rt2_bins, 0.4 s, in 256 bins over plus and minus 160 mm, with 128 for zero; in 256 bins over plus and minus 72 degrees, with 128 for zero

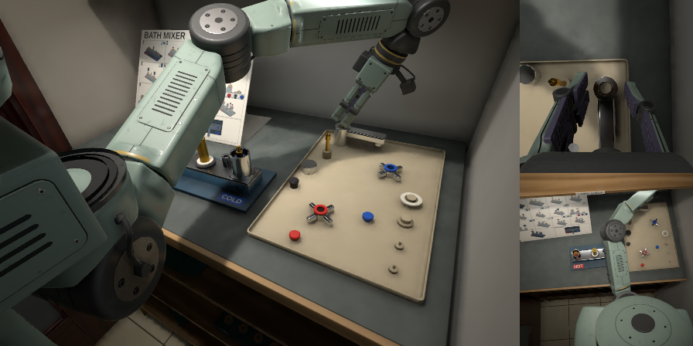R 815 -39 94, -4 47 -88, 100 9 0, 47. Base. Camera 190 -288 403, 61 53 -59, 61 -79 -9

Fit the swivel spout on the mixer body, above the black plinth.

0 128 128 107 132 129 132 156 128 128 128
